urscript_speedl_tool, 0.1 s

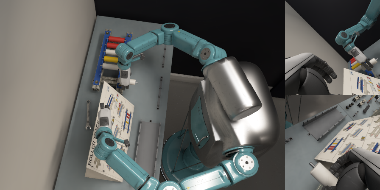R -22 1427 736, 3 95 31, -12 32 -94, 24, tips 15 28 124, 21 67 125, 5 67 126. L -104 1238 468, -7 91 41, 13 42 -90, 39, tips 15 -20 124, 21 -74 125, 4 -74 125. Base. Camera 2365, 4 91 42, 100 -4 0

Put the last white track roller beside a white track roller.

speedl(in_tool([-0.226, -0.109, 0.079, 0.23, -0.02, -0.04]), a=5) # right
rq_move(230) # right
set_thumb([0.000, 0.000, 0.000]) # right
set_index([0.000, 0.000, 0.000]) # right
set_middle([0.000, 0.000, 0.000]) # right
speedl(in_tool([0.000, 0.000, 0.000, 0.00, 0.00, 0.00]), a=5) # left
rq_move(151) # left
set_thumb([0.000, 0.000, 0.000]) # left
set_index([0.000, 0.000, 0.000]) # left
set_middle([0.000, 0.000, 0.000]) # left
set_base([0.000, 0.000, 0.00])
